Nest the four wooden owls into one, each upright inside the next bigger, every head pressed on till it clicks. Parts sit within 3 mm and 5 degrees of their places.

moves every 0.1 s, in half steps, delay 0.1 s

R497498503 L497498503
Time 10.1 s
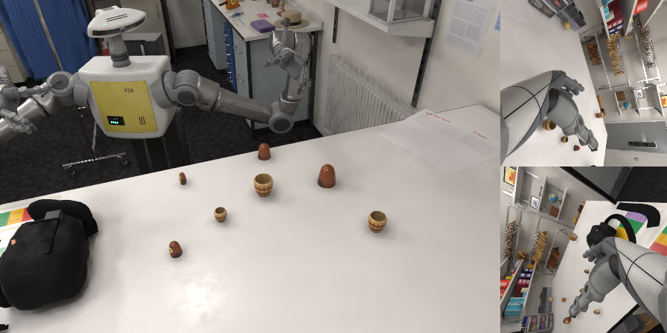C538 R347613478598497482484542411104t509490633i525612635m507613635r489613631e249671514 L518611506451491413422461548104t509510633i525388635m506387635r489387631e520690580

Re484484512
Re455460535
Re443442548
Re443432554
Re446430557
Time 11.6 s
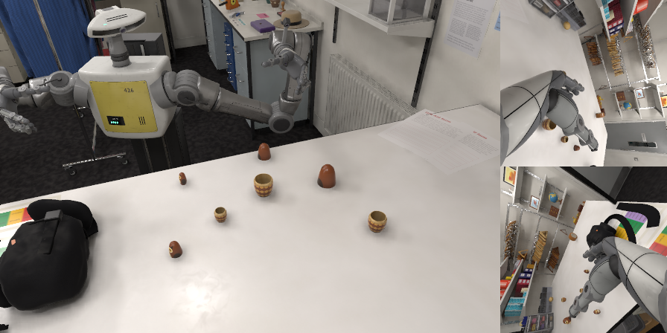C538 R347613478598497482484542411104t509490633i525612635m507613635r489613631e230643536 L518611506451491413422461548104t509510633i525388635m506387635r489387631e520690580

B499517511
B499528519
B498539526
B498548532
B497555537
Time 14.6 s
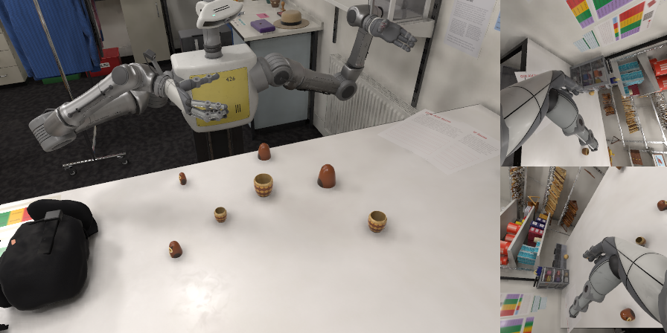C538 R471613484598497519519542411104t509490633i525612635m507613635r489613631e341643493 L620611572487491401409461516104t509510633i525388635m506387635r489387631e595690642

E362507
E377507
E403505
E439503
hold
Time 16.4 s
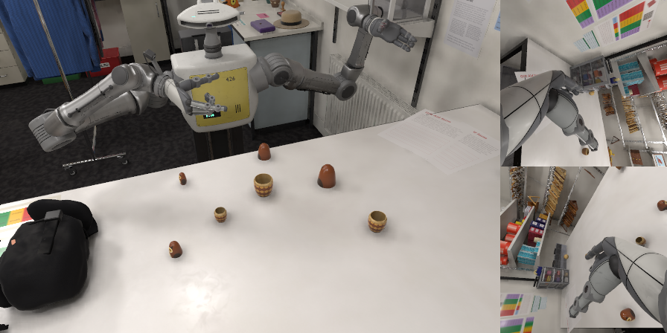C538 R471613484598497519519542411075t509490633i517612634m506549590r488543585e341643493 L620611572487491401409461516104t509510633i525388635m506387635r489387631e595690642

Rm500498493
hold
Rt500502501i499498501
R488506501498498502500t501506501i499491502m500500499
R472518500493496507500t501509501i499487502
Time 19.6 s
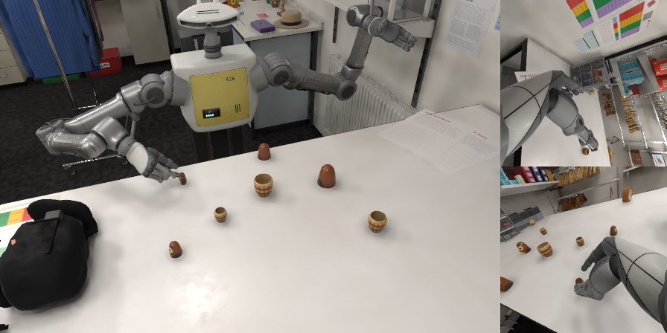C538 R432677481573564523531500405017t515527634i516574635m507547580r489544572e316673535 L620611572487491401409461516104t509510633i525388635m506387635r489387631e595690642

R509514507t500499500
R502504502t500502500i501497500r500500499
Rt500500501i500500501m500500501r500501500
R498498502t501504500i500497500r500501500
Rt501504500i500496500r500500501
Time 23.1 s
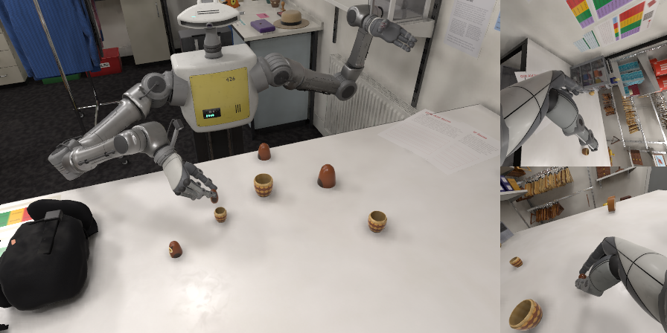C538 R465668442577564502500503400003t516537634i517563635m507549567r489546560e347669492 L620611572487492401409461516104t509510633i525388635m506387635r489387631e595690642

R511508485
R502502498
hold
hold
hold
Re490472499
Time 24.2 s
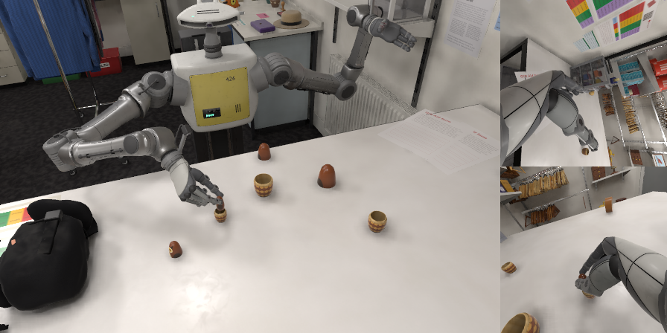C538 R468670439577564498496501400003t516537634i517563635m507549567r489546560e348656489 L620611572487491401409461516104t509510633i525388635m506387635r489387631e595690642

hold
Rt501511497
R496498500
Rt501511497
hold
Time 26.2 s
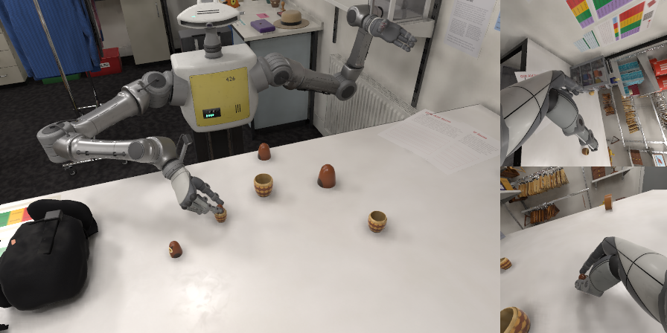C538 R467678439577564497496500400006t516534634i517565635m507549567r489546560e346650490 L620611572487491401409461516104t509510633i525388635m506387635r489387631e595690642

Rt499495500i499506500m500500502r500499504
Rt499496500m500498508r500497507
Rm500499505r500498508
R492492499500502498500i500502500m500499508r500499507
R482476497500504498500t499496500i500504500
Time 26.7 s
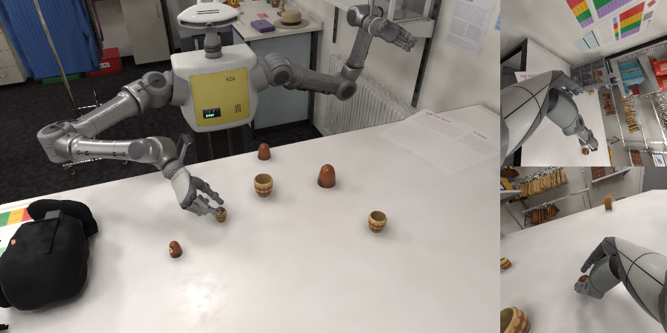C538 R467677439577564497496500400013t515530634i516571635m507547573r489544567e346650490 L620611572487491401409461516104t509510633i525388635m506387635r489387631e595690642

R465464489498506496500t499493500i500507500m499500506r500500503
R444460477498510494500t499492500i500508500m499500502
R429466462499512492500m500500502
R420476449499514492500m500500501
R419490441499514492500
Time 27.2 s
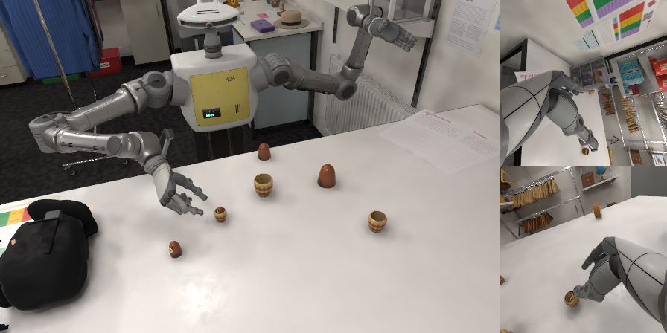C538 R454669432579560490488499401025t514522634i516580635m507547579r489544571e339645496 L620611572487491401409461516104t509510633i525388635m506387635r489387631e595690642

R421502439499514492500
R425514440499514492500
R435524440499514492500
R452530450498512494500
R477532466498510496500
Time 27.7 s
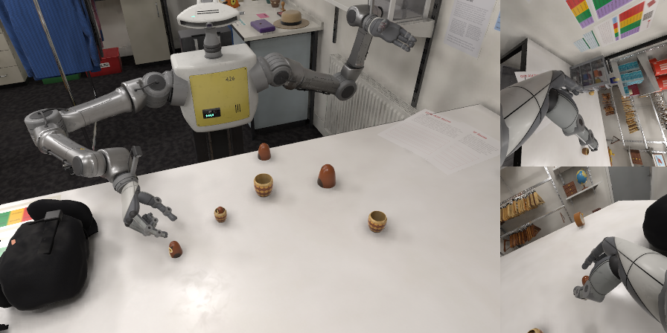C538 R435672415581554480476500403026t514522634i516581635m507547580r489544571e332645503 L620611572487491401409461516104t509510633i525388635m506387635r489387631e595690642

R495524484498508496500
R500512494
hold
hold
hold
R510514501t501503500i500497500
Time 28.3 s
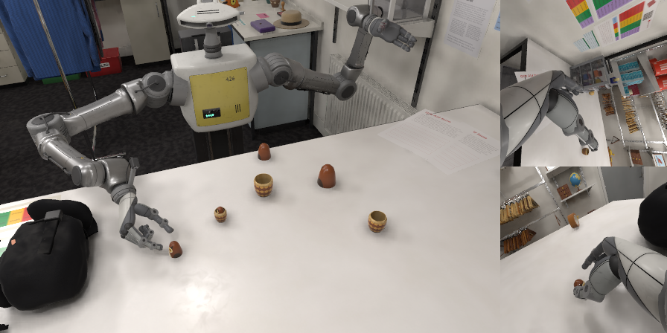C538 R433676411582552476471500404026t514522634i516581635m507547580r489544571e332649502 L620611572487491401409461516104t509510633i525388635m506387635r489387631e595690642

R520530500t500504500
R524536498t501510499i501491499m500500498r500500498
R520534498500500502500t500501500i500498500m500500501r500499500
R510520499t500505499i500495499m500501500
Rt499497500i499502500m500500501r500500501
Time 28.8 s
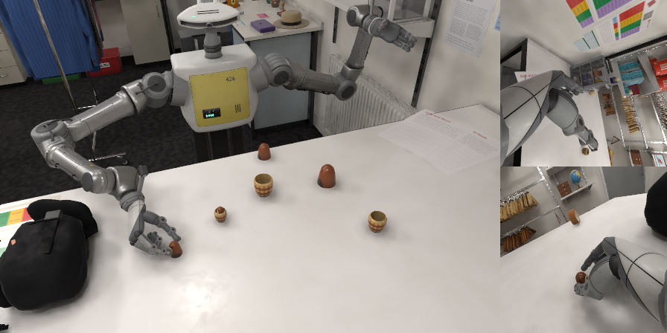C538 R438683411581553476472500404016t515528634i517574635m507547579r489544570e335655499 L620611572487491401409461516104t509510633i525388635m506387635r489387631e595690642

hold
Rt500499501i500501501m500500501
Rt501503501i500497501
Ri500496500
Rt501505500i500494500
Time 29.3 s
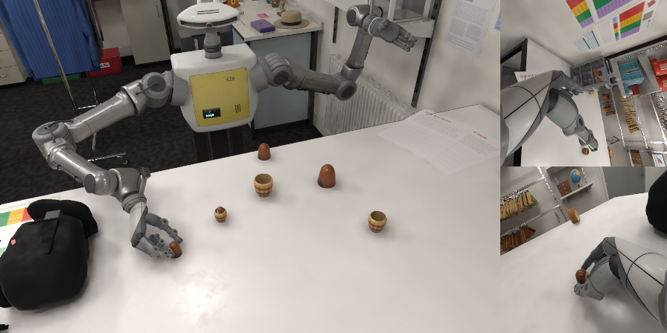C538 R439684411581553476472500404018t515527634i517576636m507547580r489544571e336655499 L620611572487491401409461516104t509510633i525388635m506387635r489387631e595690642

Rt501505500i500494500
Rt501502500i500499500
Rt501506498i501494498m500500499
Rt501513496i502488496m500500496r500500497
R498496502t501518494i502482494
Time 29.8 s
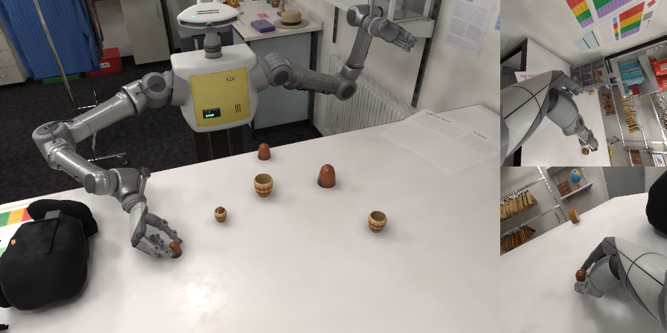C538 R439684411581553476472500404013t515530635i517572636m507547580r489544571e336655499 L620611572487491401409461516104t509510633i525388635m506387635r489387631e595690642

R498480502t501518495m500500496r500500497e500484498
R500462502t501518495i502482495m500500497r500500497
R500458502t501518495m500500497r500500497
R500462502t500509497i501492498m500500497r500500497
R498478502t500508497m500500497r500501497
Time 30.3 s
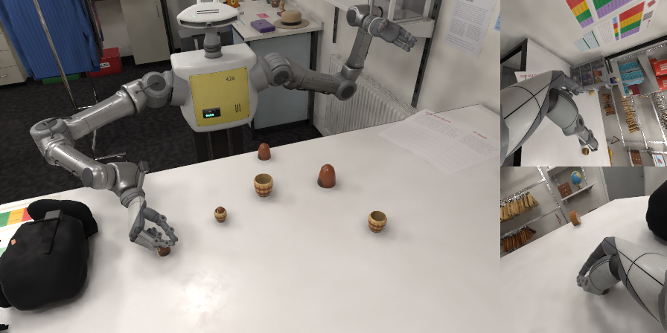C538 R439678411581553476472500404000t518545631i518557632m507547574r489544566e335651499 L620611572487491401409461516104t509510633i525388635m506387635r489387631e595690642

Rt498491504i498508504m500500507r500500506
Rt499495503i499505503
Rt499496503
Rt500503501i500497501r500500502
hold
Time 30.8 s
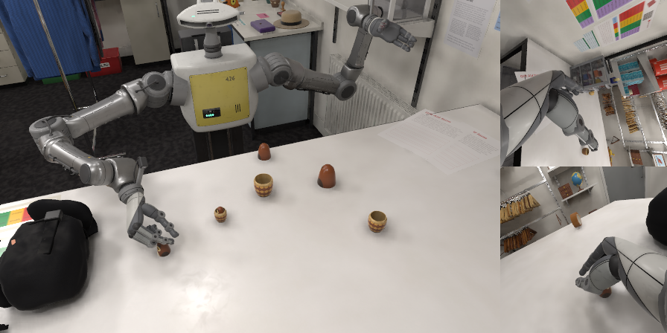C538 R439676411581553476472500404000t517539634i517562635m507547580r489544571e335650499 L620611572487491401409461516104t509510633i525388635m506387635r489387631e595690642

Rt501505500i501496500
R494496503t500497500i500503500
R481492507500502500500t499493500i499507500
R465488511500506500500t498489500i498511500
R449490516500508502500t498488500i499511500
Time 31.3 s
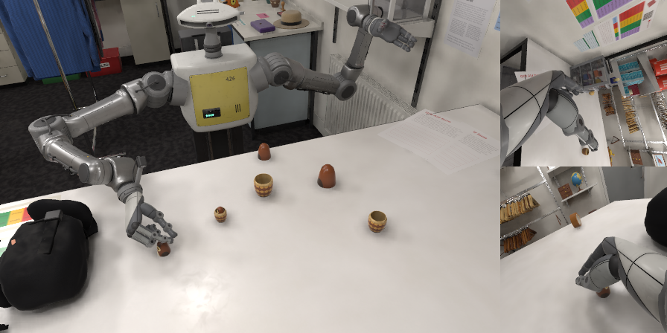C538 R437675411581553475471500404000t517540635i517562636m507547580r489544571e334649500 L620611572487491401409461516104t509510633i525388635m506387635r489387631e595690642

R442498517502508502500t498488500i499512500
R457508511t498488500i500512500
R477514506500504500500
R492510501
hold
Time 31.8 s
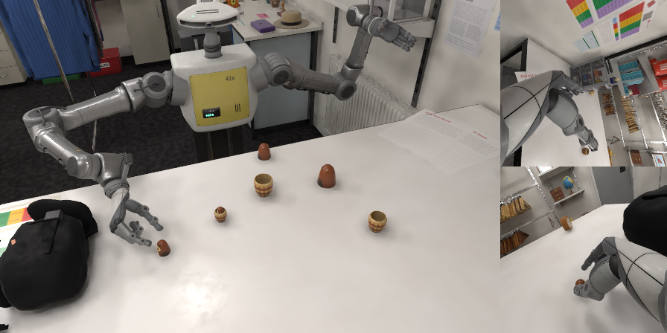C538 R426676414579554471465500406024t514523635i516579636m507547580r489544571e328646507 L620611572487491401409461516104t509510633i525388635m506387635r489387631e595690642

hold
hold
hold
R508516499t501504500i500499500
R516532497i500498500
R520538496t501509499i500493499m500500499r500500499
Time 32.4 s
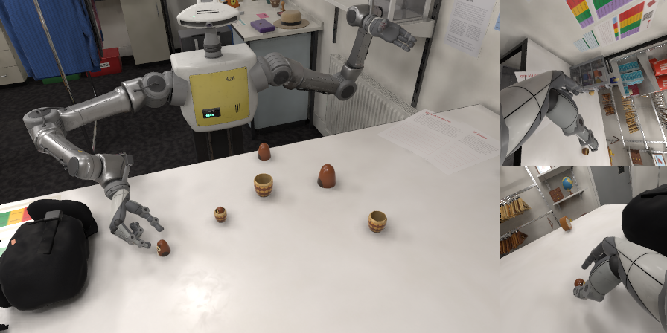C538 R427677413579554470465500406026t514522635i516580636m507547580r489544571e329647507 L620611572487491401409461516104t509510633i525388635m506387635r489387631e595690642

R516532495500500502500t500501500i500498500m499500500r500499500
R510518497i500498500r500500501
Rr500500501
R498498502500500500500
R498496504t501503500i500498500
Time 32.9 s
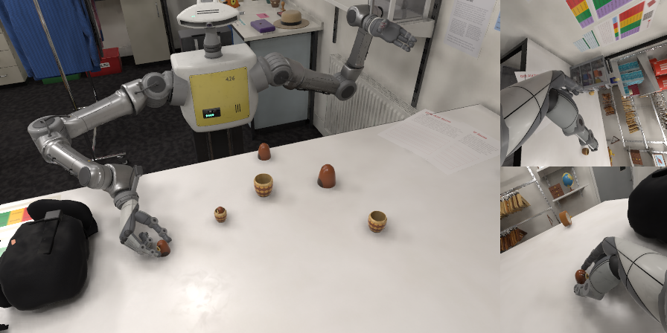C538 R431684412578555471465500406020t514525635i517577636m506547580r489543572e331652504 L620611572487491401409461516104t509510633i525388635m506387635r489387631e595690642

Rt501507500i499495500
hold
Rt501506500i500494500
Rt500501499i500497499
Rt500508498i501491498m501500499r500500498
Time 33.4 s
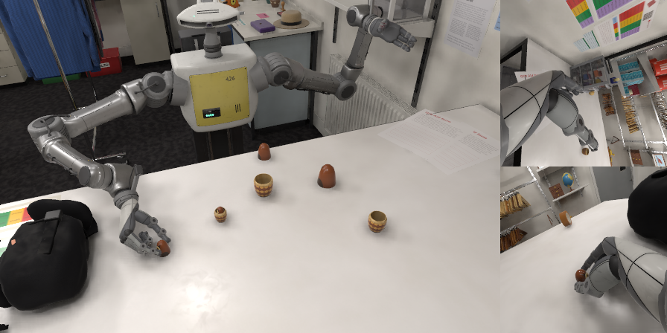C538 R430684412578555471465500406013t515531635i516573636m506547580r489543572e331652504 L620611572487491401409461516104t509510633i525388635m506387635r489387631e595690642

Rt501514496i502485496m501500496r500500497
Rt502519495i503482495r500500497
R498496502t502519494m500500497r500500497
R498480502t502520494i502482495m500500497r500500497
R498464502t502520494i502482494m500500497r500500497
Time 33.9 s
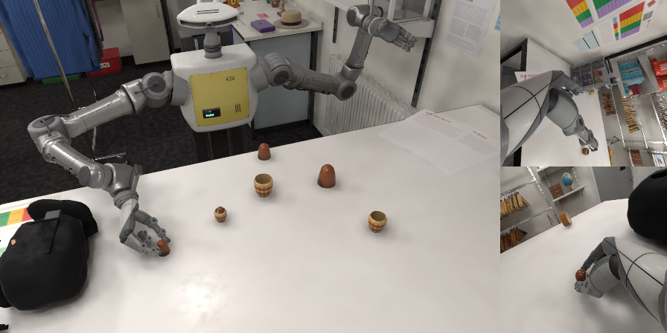C538 R430684412578555471465500406011t515532634i517571635m507547576r489543568e331652504 L620611572487491401409461516104t509510633i525388635m506387635r489387631e595690642

R500458502t502519494i502481494m500500497r500500497
R500464502t502519494i503480494m500500497r500501497
R498476500t502520494m500500497r500501497
R498492502t502520494m500500497r500501497
Rt502520494m500500497
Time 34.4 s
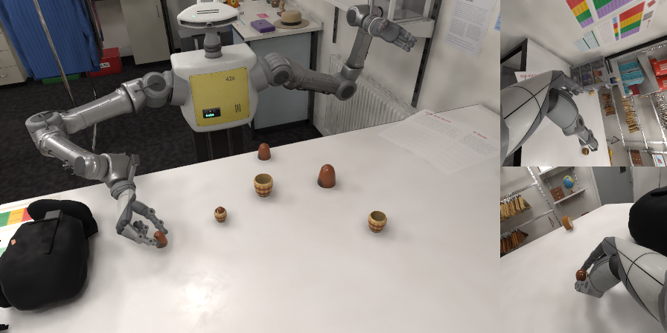C538 R430676412578555471465500406011t516532634i517571635m507547572r489544564e331648504 L620611572487491401409461516104t509510633i525388635m506387635r489387631e595690642

Rt502520494m500501497r500501498
R500496502t502520494
R511490511500496500500t502520494r500501499
R526482520500490500500t502520494r500501499
R543476534500486500500t502520494
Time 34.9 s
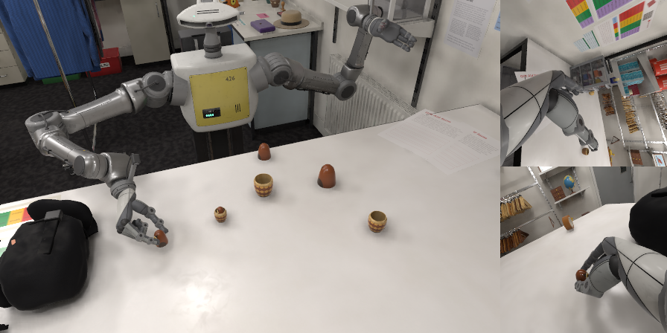C538 R431675413579555472466500406011t516532634i517571635m507548568r489546561e331648503 L620611572487491401409461516104t509510633i525388635m506387635r489387631e595690642

R557474543500482500500t502520494
R568476550500478500500t502520494
R572480554500476500500t502520494
R574486556500476500500t502520494e522498474
R572488554500478500500t502520494
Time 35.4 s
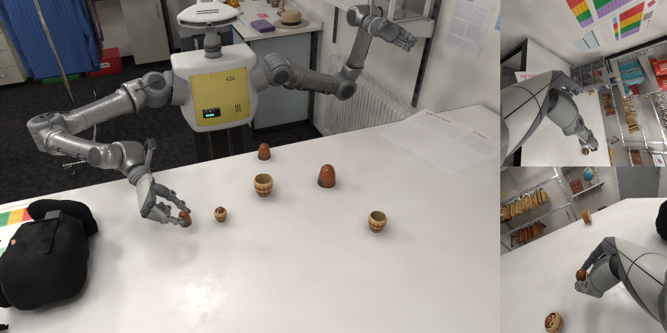C538 R448669425582555486483500401011t516532634i517571635m507548568r489546560e335647499 L620611572487491401409461516104t509510633i525388635m506387635r489387631e595690642

R570496552500478500500t502520494
R562504547500480500500t502520494
R545510536500484500500t502520494
R528512522500490500500t502520494
R511506511t502520494
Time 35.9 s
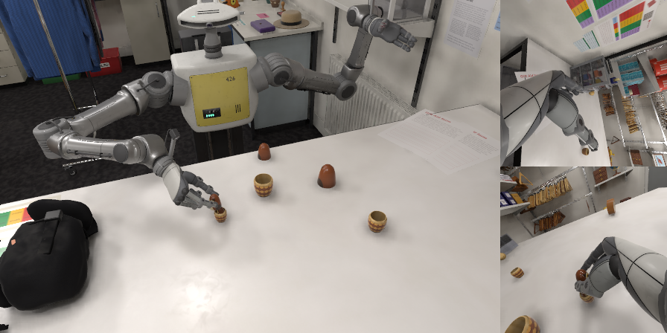C538 R465669438583556501501500400011t516532634i517571635m507548568r489546560e342649493 L620611572487491401409461516104t509510633i525388635m506387635r489387631e595690642

R502500506500498500500t502520494
Rt502520494
Rt502520494
R496500500t502520494
Rt502520494
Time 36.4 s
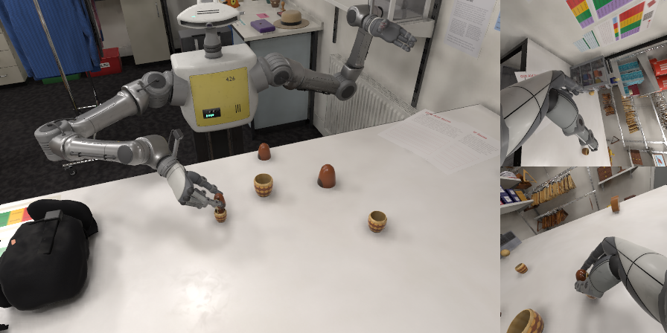C538 R467670439583556503503500400011t516532634i517571635m507548568r489546560e343650492 L620611572487491401409461516104t509510633i525388635m506387635r489387631e595690642

R498506502t502520494
R498518502t502520494
R496524502t502520494
R496520502t502520494
R498516502t502520494
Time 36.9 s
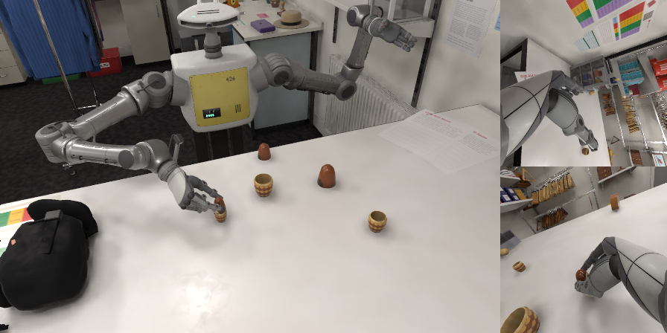C538 R467674439583556503503500400011t516532634i517571635m507548568r489546560e343652492 L620611572487491401409461516104t509510633i525388635m506387635r489387631e595690642

R498514502t502520494
R498516500t502520494
R498520500500500500500t502520494
R498518500t502520494
R498514500t502520494
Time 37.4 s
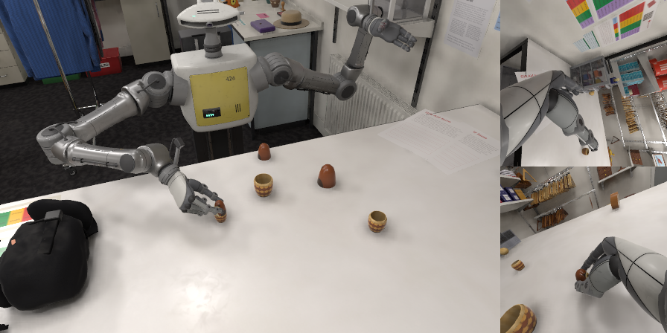C538 R467677439583556503504499400011t516532634i517571636m507548568r489546560e343654492 L620611572487491401409461516104t509510633i525388635m506387635r489387631e595690642

R498504500t502520494
R498492500t502520494
R496480500t502520494
R498466502t502520494
R498462504t502520494
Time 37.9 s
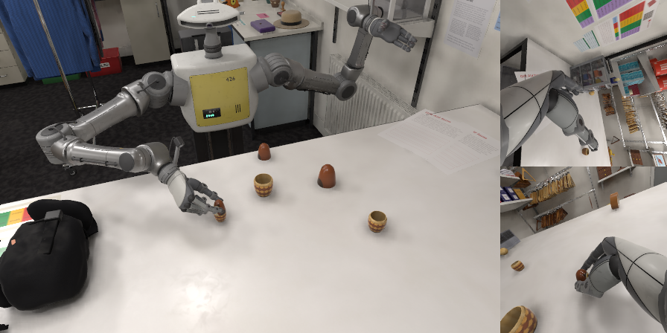C538 R467675439583556503503500400011t516532634i517571635m507548568r489546560e343653492 L620612572487492401409461516104t509510633i525388635m506387635r489387631e595690642

R498468504t502520494
R498480502t502520494
R498492500t502520494
Rt502520494
R498498502t502520494
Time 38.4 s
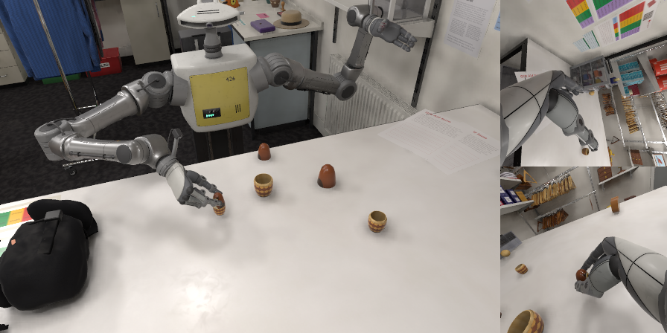C538 R467669439583556503503500400011t516532634i517571635m507548568r489546560e343650492 L620611572487491401409461516104t509510633i525388635m506387635r489387631e595690642

Rt502520494
Rt502520494
Rt502520494
R496498502t502520494
Rt502520494
Rt502520494
Rt502520494
Rt502520494
R502498502t502520494
R518494499500498500500t502520494
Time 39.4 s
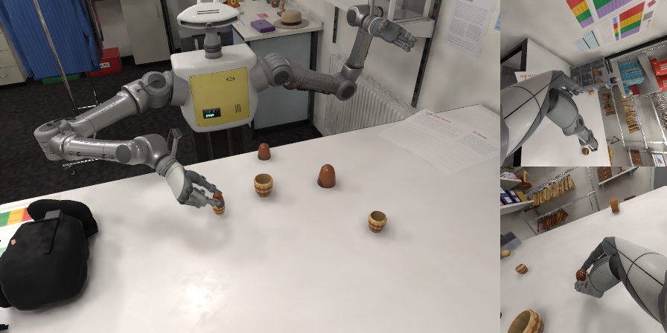C538 R467669439583556503503500400011t516532634i517571635m507548568r489546560e343650492 L620611572487491401409461516104t509510633i525388635m506387635r489387631e595690642

R539490495500496500500t502520494
R563486491500494500500t502520494
R583482489500494500500t502520494
R593482488498492500500t502520494
R597484488498492500500t502520494
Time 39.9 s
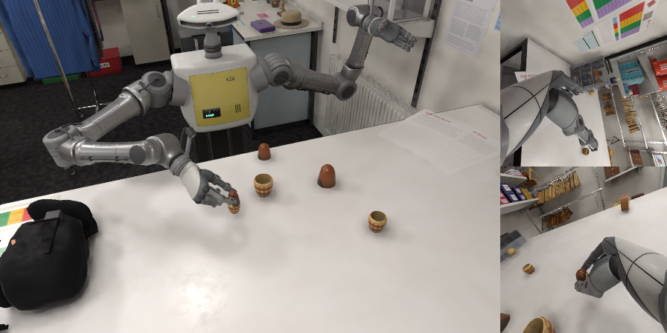C538 R480667437583556506508500400011t516532634i517571635m507548568r489546560e354652484 L620611572487491401409461516104t509510633i525388635m506387635r489387631e595690642

R597484488500492498500t502520494e594496458
R599486488500492498500t502520494e593498463
R599488488498492500500t502520494
R597488488498492500500t502520494
R597490488498492500500t502520494
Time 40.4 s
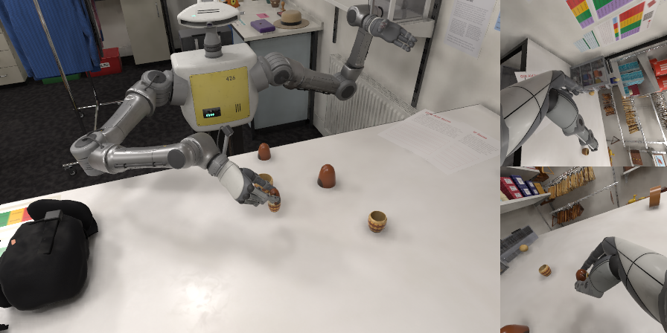C538 R508663433582556514517500401011t516532634i517571635m507548568r489546560e379652473 L620611572487491401409461516104t509510633i525388635m506387635r489387631e594690642

R597490486498492498500t502520494
R599490486500494498500t502520494
R597494486500494498500t502520494
R599494488498492498500t502520494
R599496486498492500500t502520494
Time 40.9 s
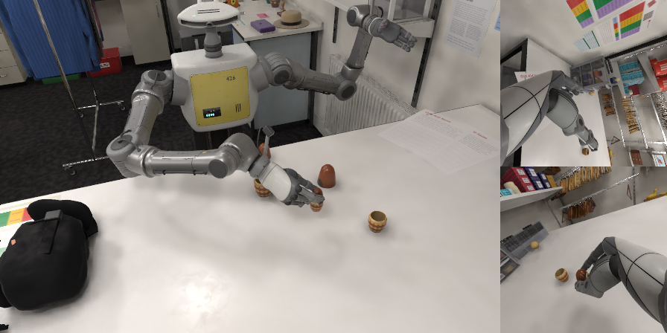C538 R535662430580556521525500403011t516532634i517571635m507548568r489546560e407652469 L620611572487491401409461516104t509510633i525388635m506387635r489387631e594690642

R599498486498494500500t502520494
R599498486498494498500t502520494
R593502486498494498500t502520494
R585506487498496498500t502520494
R563508491498498498500t502520494
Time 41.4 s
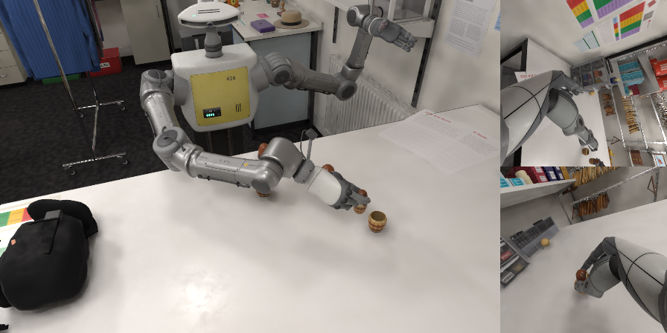C538 R563662426578556528534500406011t516532634i517571635m507548568r489546560e439652476 L620612572487491401409461516104t509510633i525388635m506387635r489387631e594690642

R541508495498498498500t502520494
R518504497t502520494
Rt502520494
Rt502520494
Rt502520494
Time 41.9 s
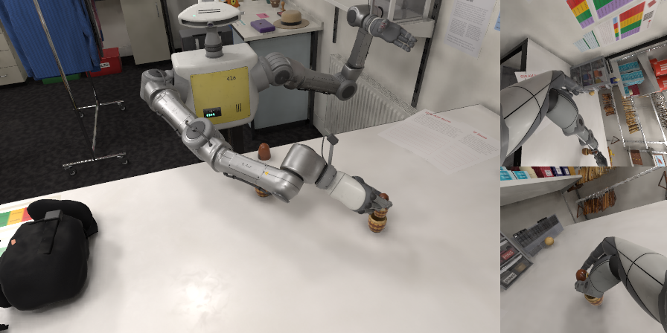C538 R573664424577556530536499407011t516532634i517571635m507548568r489546560e455650484 L620612572487491401409461516104t509510633i525388635m506387635r489387631e594690642

Rt502520494
Rt503520494
R496496504t503520494
R494496503t503520494
R494496503t503520494
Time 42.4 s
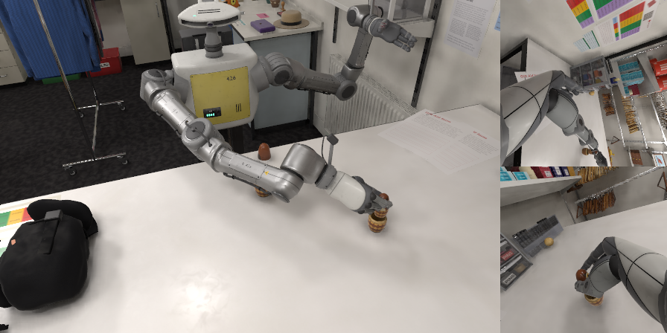C538 R573664424578556529536499407011t516532634i517571635m507548568r489546560e455650483 L620611572487491401409461516104t509510633i525388635m506387635r489387631e594690642

Rt503520494i503480493
Rt503520494
Rt503520494
R494502503t502520494
R492510503t502520494
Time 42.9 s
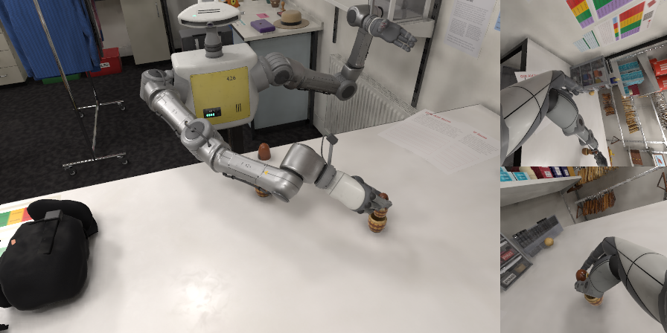C538 R573664424578556529536499407011t515532634i517570635m507548568r489546560e455651483 L620611572487491401409461516104t509510633i525388635m506387635r489387631e595690642

R492520503t502520494
R494528503t503520494
R496532504t503520494
R496532504t503520494
R496528504t503520494
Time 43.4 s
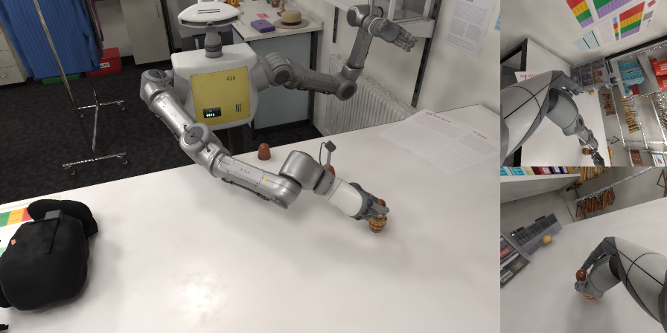C538 R572670424578556529536499407011t515532634i517570635m507548568r489546560e453655483 L620611572487491401409461516104t509510633i525388635m506387635r489387631e595690642

R496524504t503520494
R496514504t503520494
Rt503520494
Rt501510497i501490497
R498494504t500499500i500499500
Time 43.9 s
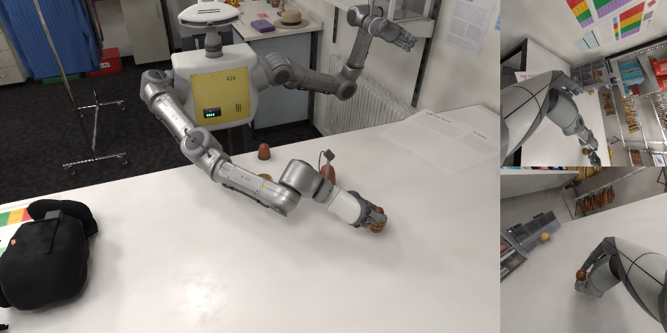C538 R572676424578556529536499407011t515532634i517570635m507548568r489546560e453658483 L620611572487491401409461516104t509510633i525388635m506387635r489387631e594690642

R498492502i500501500
hold
R496496504t500501500i500501500
Rt500499500
Rt499495500i500504500m500500501r500500501
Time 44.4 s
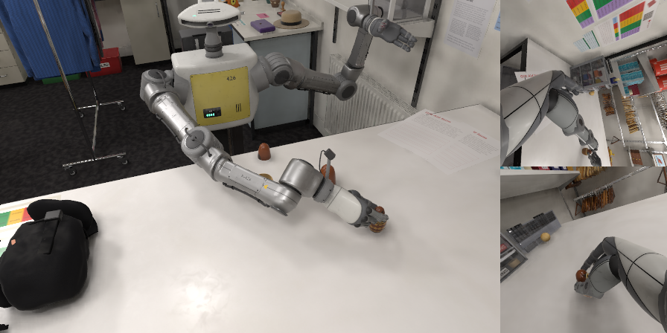C538 R573675424578556529536499407015t515530635i517573635m507548568r489546560e454658483 L620611572487491401409461516104t509510633i525388635m506387635r489387631e594690642

Rt499494500i500506500m500499506r500498505
Ri500504500r500499506
R496496504t500500499i500499500m500500506r500499506
R485484509t500498500i500501500m499500506r500499506
R469470515500496500500t499495500i499505500m499500506r500499505
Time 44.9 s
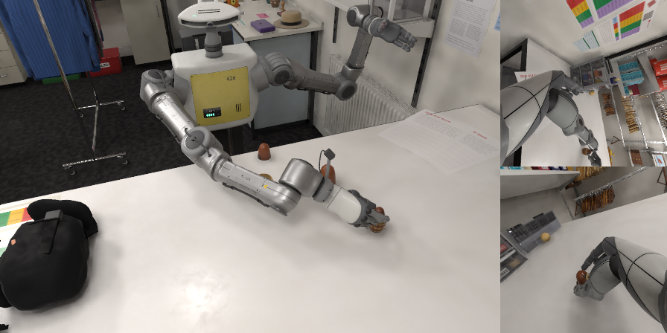C538 R572675424578556529536499407022t514524634i517577636m507547574r489545566e453658483 L620611572487491401409461516104t509510633i525388635m506387635r489387631e594690642

R447462532500494500500t499491500i500509500m500500502
R427464554500492500500m500500502
R418470570502490500500i500504500e393508461
R415478577502488500500
R419484580502488500500
